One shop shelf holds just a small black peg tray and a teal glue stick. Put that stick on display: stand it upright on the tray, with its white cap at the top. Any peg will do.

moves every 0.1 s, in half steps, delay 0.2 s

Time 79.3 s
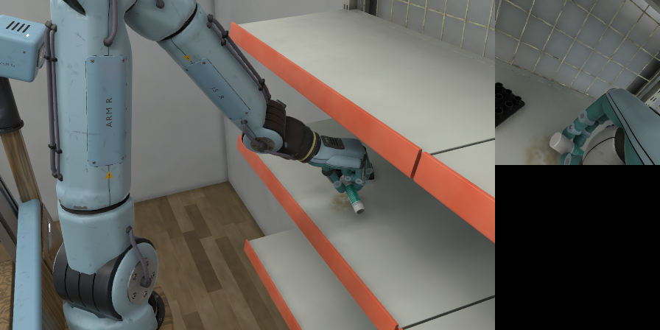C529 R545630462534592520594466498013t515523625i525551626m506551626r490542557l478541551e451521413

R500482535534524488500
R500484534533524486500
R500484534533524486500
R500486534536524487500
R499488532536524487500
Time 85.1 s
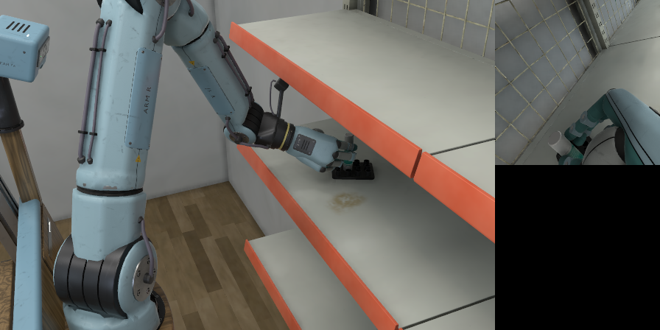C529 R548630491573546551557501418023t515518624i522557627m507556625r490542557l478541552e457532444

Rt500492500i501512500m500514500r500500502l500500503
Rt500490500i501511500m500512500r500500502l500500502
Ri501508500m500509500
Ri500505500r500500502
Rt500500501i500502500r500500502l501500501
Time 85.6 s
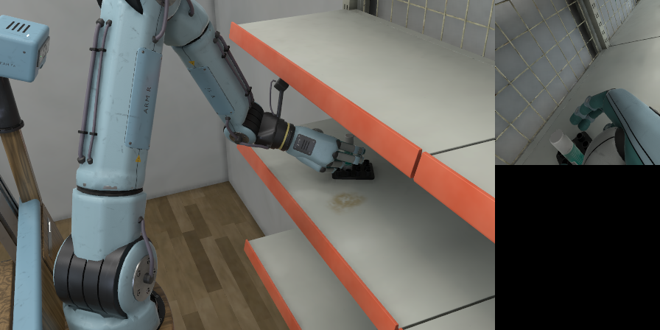C529 R548630491573546551557501418055t515508624i523578625m507578625r490540562l478540557e457532444

Rt500502500r500500502
R498498501t500503500r500500502l500500501
R496498501t500503500l500499501
R495498504t500502500
R493498504t500503500
R490498503t500503500
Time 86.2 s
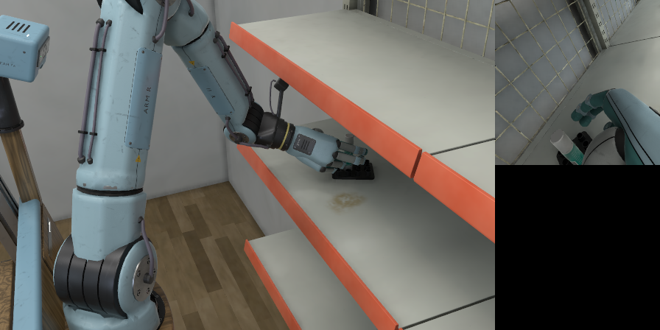C529 R547630491573546551557501418061t515507624i524583625m507583625r490540566l478539559e457532444

R489498499
R484498495
R478498490
R464496484
R450496480
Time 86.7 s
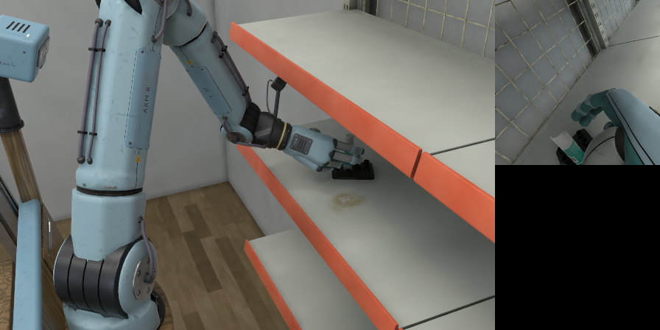C529 R546630491573546551557501418058t515510624i524583625m507583625r490540566l478539559e457532444

R430494478
R414494480
R410494486
R417494490
R431494494
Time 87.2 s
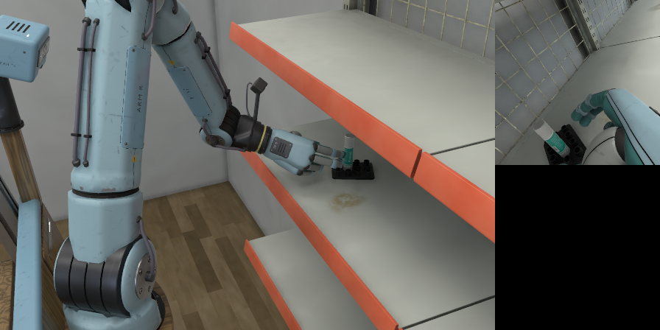C529 R531629487573546551557501418058t515510624i524583625m507583625r490540566l478539559e450528438

R448496495
R468498497
hold
hold
hold
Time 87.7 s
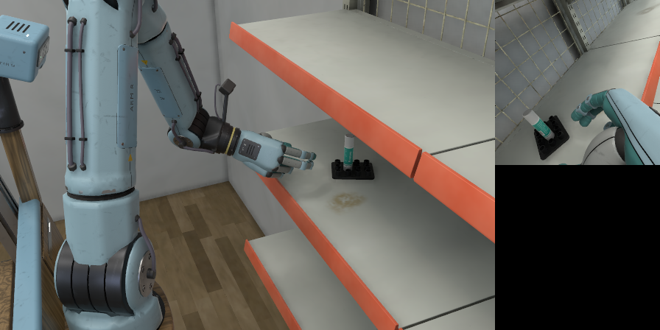C529 R519628486573546551557501418058t515510624i524583625m507583625r490540566l478539559e447527436

hold
hold
hold
hold
hold
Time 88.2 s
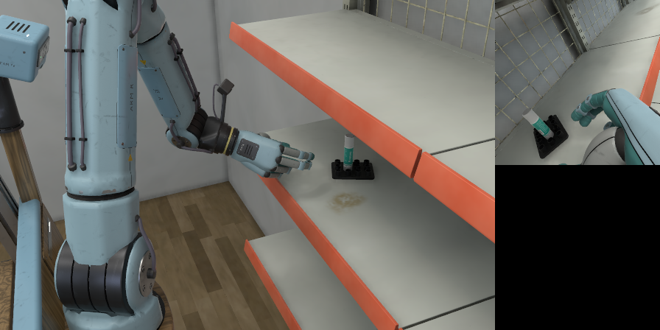C529 R519628486573546551557501418058t515510624i524583625m507583625r490540566l478539559e447527436

hold
hold
hold
hold
hold
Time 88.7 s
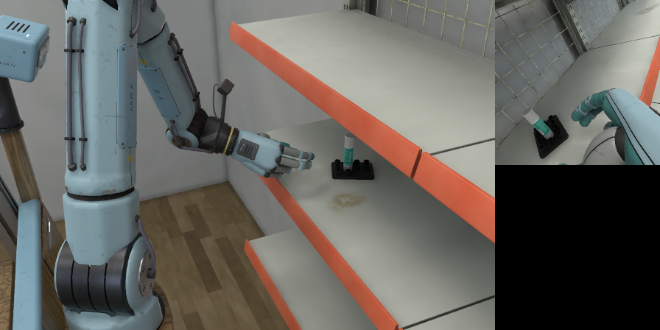C529 R519628486573546551557501418058t515510624i524583625m507583625r490540566l478539559e447527436

done
